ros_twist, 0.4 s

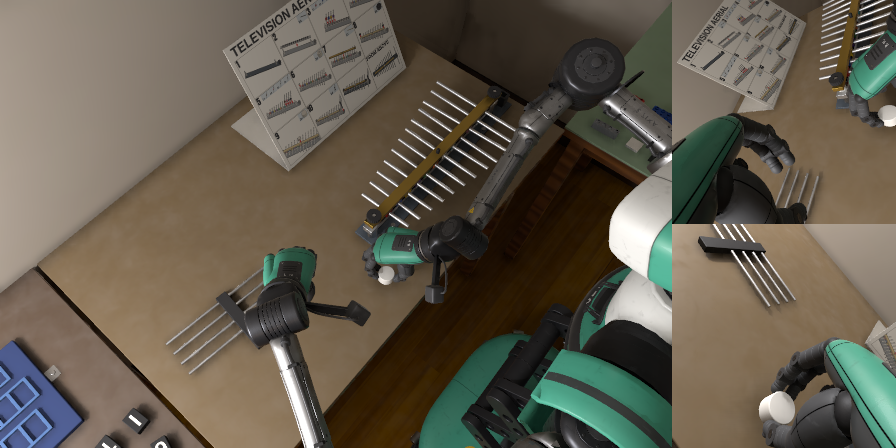R 446 107 843, 2 2 -100, 93 37 3, 25, tips 16 27 124, 24 66 125, 6 67 125, -10 40 61, -21 40 55. L 502 272 987, 5 -7 -100, -62 78 -8, 37, tips 15 -21 124, 24 -72 125, 6 -73 125, -10 -41 66, -22 -40 59. Base. Camera 232 502 1835, 32 -37 -87, -75 -66 0

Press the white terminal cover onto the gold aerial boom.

right_twist: {linear: {x: 0.057, y: -0.184, z: 0.140}, angular: {x: 0.01, y: -0.01, z: -0.30}}
right_gripper: {position: 0.010}
right_thumb: {thumb_x: -0.003, thumb_y: 0.002, thumb_z: -0.002}
right_index: {index_x: 0.000, index_y: 0.000, index_z: 0.000}
right_middle: {middle_x: 0.001, middle_y: 0.002, middle_z: 0.000}
right_ring: {ring_x: 0.000, ring_y: 0.002, ring_z: -0.010}
right_little: {little_x: -0.003, little_y: 0.002, little_z: -0.007}
left_twist: {linear: {x: 0.000, y: 0.000, z: 0.000}, angular: {x: 0.00, y: 0.00, z: 0.00}}
left_gripper: {position: 0.037}
left_thumb: {thumb_x: 0.000, thumb_y: 0.000, thumb_z: 0.000}
left_index: {index_x: 0.000, index_y: 0.000, index_z: 0.000}
left_middle: {middle_x: 0.000, middle_y: 0.000, middle_z: 0.000}
left_ring: {ring_x: 0.000, ring_y: 0.000, ring_z: 0.000}
left_little: {little_x: 0.000, little_y: 0.000, little_z: 0.000}
cmd_vel: {linear: {x: 0.000, y: 0.000}, angular: {z: 0.000}}
